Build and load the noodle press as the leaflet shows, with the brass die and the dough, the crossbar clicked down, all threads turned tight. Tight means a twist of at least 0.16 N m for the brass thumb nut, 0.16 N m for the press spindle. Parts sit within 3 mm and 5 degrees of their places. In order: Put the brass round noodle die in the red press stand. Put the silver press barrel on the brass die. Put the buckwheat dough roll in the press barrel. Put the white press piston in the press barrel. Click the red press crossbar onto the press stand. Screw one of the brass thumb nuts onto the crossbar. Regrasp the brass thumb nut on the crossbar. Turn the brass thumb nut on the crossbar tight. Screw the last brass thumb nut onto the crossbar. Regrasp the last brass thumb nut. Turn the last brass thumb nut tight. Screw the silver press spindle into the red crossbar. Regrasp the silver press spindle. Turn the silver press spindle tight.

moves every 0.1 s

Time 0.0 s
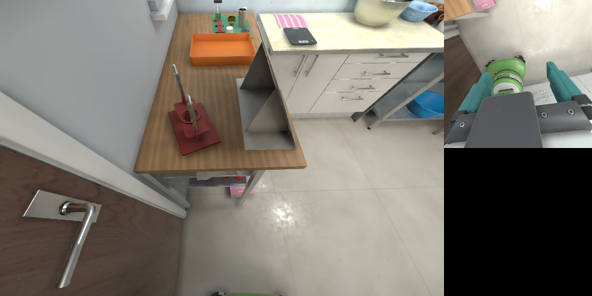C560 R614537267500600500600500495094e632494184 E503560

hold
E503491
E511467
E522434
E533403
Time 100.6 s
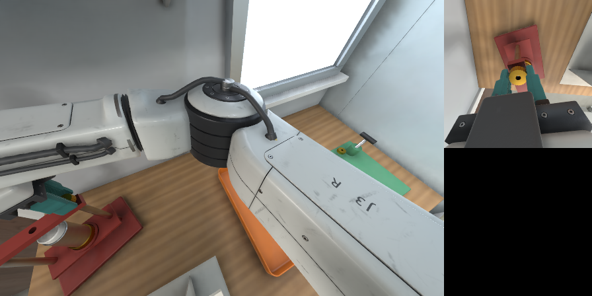C555 R415583273500600500563500422028e500536286 E494554

R500500500500512500500
hold
hold
R500500500500500500510
hold
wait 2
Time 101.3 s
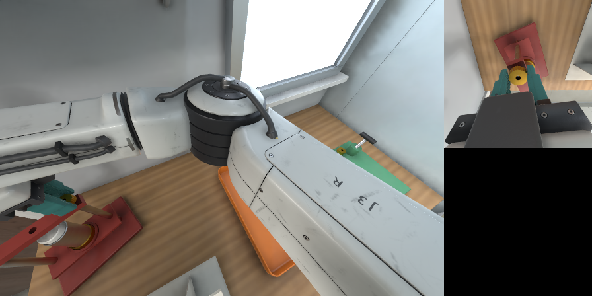C555 R415583273500600500559500419036e500536286 E494554

hold
hold
R501500500500496500500
R501500500500477500500
R501500500500456500500
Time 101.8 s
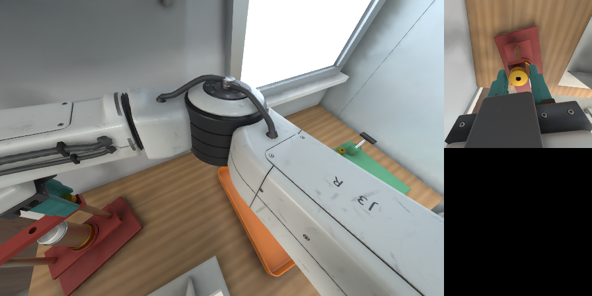C555 R415583273500600500576500435038e500536286 E494554

R500499500500445500500e499496500
R500499500500443500500
R500499500500444500500e501494501
R500500499500444500500
R500499500500443500500
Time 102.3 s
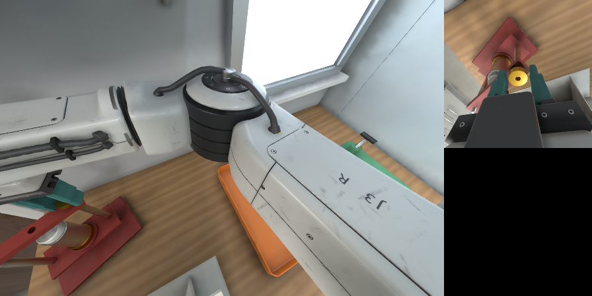C555 R415583273500600500597500523038e500533286 E494554

R500499500500443500500e499495500
R500500500500444500500
R500500500500444500500
R500501499500443500500e499497500
R500499499500443500500
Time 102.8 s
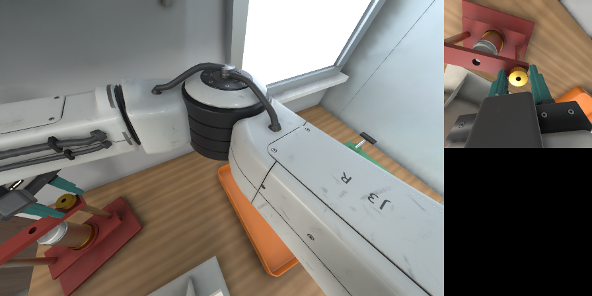C555 R415583273500600500518500598038e500532286 E494554

R501499500500444500500
R500500500500444500500e500498500
R500500500500443500500
R500499499500443500500
R500500500500444500500e499497500
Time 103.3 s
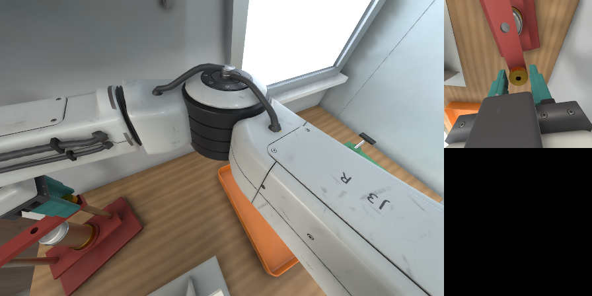C555 R415584273500600500424500565038e500533286 E494554

R500499500500444500500
R500499500500443500500
R500500500500443500500e502496501
R500500500500443500500
R501499500500444500500
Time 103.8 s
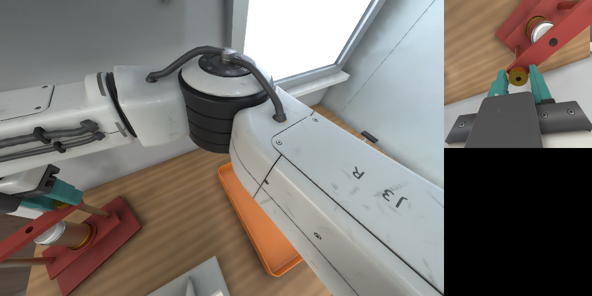C555 R415582273500600500406500467038e500529286 E494554

R500498500500444500500e500497500
R500500500500443500500
R500500500500443500500
R500501499500444500500e500499500
R500499499500444500500
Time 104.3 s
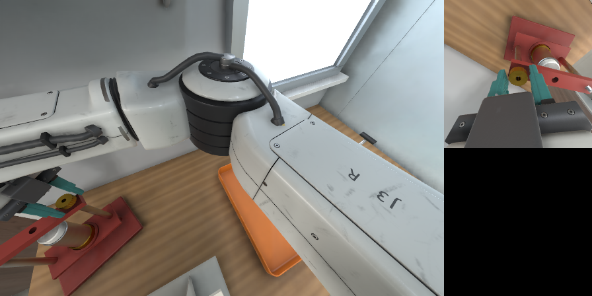C555 R415584273500600500481501402038e500530286 E494554

R500499500499447500500
R501501500499466500500
hold
R500499500
hold
R500499500500500500480
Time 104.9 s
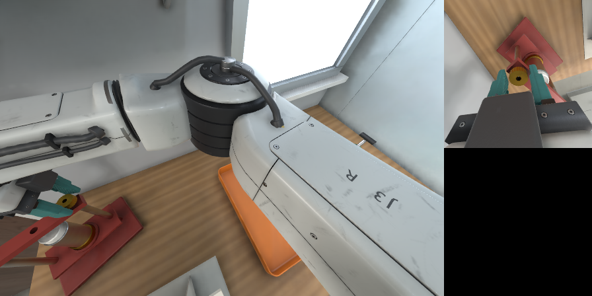C555 R415584273500600500521500402038e500531286 E494554

hold
hold
hold
hold
hold
R500500500500504500500e499496500
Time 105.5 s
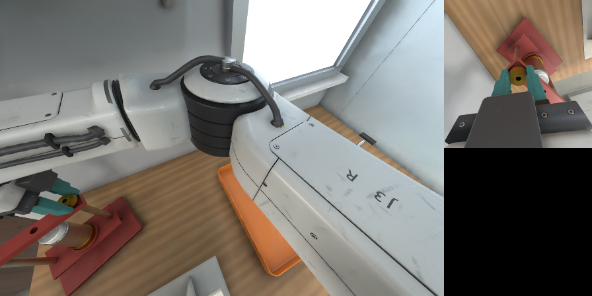C555 R415584273500600500522500402029e500531287 E494554

R500500500500523500500e499497500
R500500500501544500500
R500500500501555500500e500500500
R500500500500556500500
R500500500500556500500
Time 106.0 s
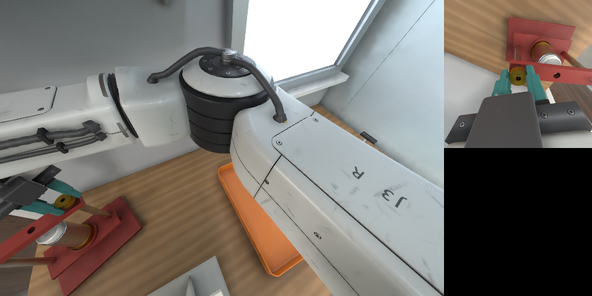C555 R415582273500600500449500414029e500529287 E494554

R500500500501557500500e501501500
R500500500500557500500
R500500500500557500500e500501500
R500500500500557499500
R500500500500556500500e500501500
